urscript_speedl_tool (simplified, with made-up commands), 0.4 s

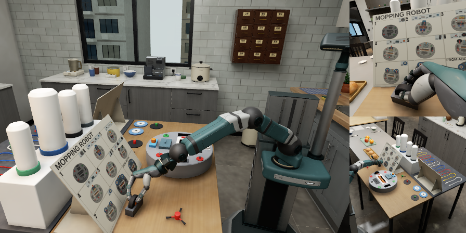R -139 585 642, -26 68 -68, -93 0 37, 12, tips 15 32 124, 24 59 125, 6 59 125. Base. Camera 1495, 1 37 93, 100 -2 0

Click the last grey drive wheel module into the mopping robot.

speedl(in_tool([0.048, 0.029, -0.129, -0.05, 0.00, 0.05]), a=5)
rq_move(255)
set_thumb([0.000, 0.000, 0.000])
set_index([0.000, 0.000, 0.000])
set_middle([0.000, 0.000, 0.000])
set_base([0.000, 0.000, 0.000])
